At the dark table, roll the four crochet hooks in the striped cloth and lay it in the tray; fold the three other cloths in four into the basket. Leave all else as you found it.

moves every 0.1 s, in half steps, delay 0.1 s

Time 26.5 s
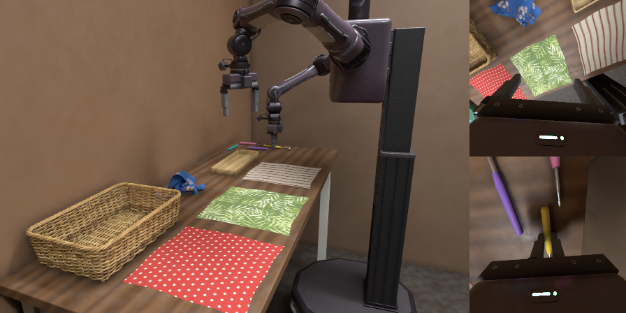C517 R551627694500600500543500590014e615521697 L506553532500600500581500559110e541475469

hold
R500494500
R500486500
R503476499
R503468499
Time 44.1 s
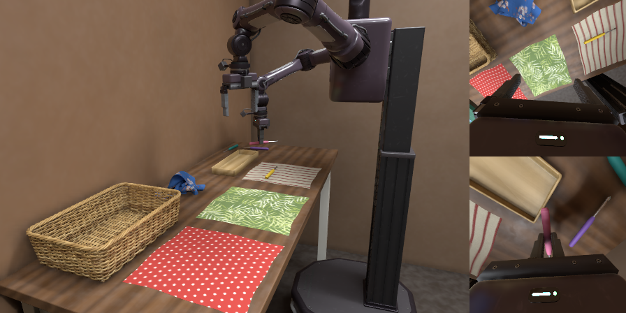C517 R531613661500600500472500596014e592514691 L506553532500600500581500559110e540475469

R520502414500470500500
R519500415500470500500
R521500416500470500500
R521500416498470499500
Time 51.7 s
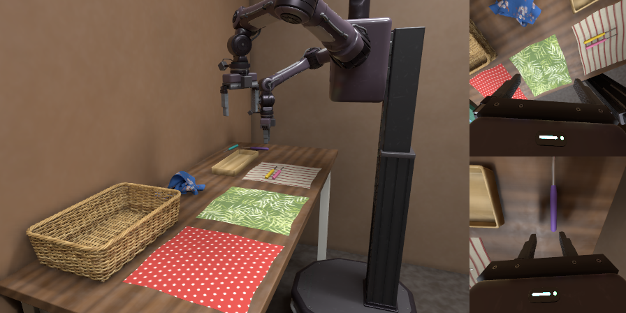C517 R540617681500600499529500596046e603512696 L506553532500600500581500559110e541475469

R499516515502506501500
R501508507
hold
hold
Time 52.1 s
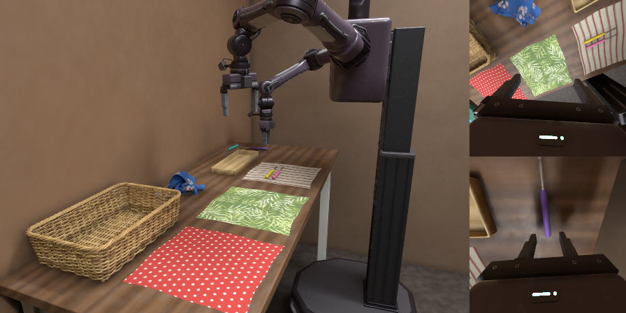C517 R540619684500600500532500595046e603514696 L506553532500600500581500559110e541475469

hold
hold
R501500498500502500500
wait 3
R501504498
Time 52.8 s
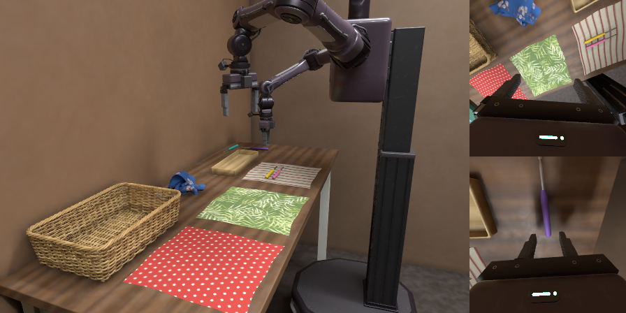C517 R540619684500600500533500594046e603514696 L506553532500600500581500559110e541475469

R501508498
R501512498500498500500
R500516500
R500520500
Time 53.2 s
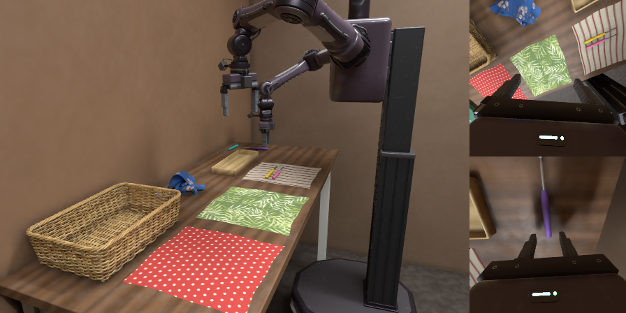C517 R539621684500600500532500595046e602514695 L506553532500600500581500559110e541475469

R503520499
R502518501
R500518500
R501514498
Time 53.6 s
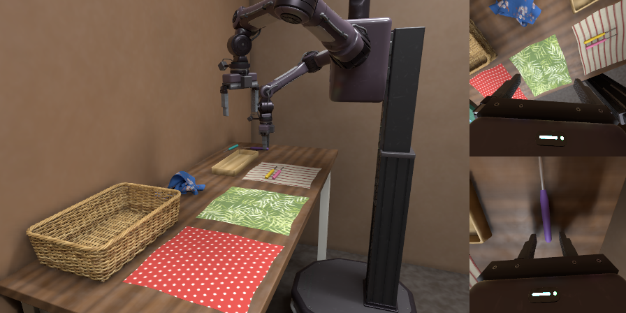C517 R539626684500600500533500595046e600517695 L506553532500600500581500559110e541475469

R501510498
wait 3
R502500501500500500496
hold
hold
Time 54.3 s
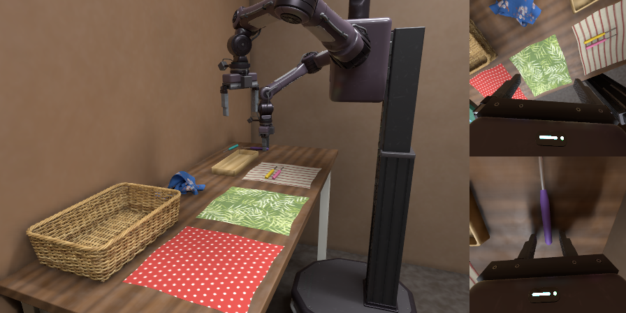C517 R539627684500600500532500595046e600517694 L506553532500600500581500559110e541475469

hold
R501500498500500500496
hold
R503502499500500500496
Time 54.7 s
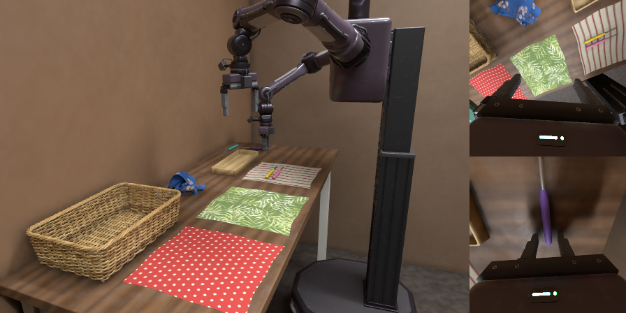C517 R539627684500600500532500595038e600517694 L506553532500600500581500559110e541475469

hold
R502502501500500500496
hold
R501500498500500500496
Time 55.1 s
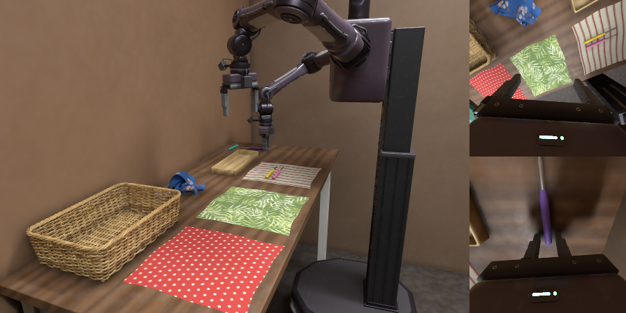C517 R539627684500600500532500595030e600517694 L506553532500600500581500559110e541475469

hold
R501500498502500501496
hold
R502502501500500500496
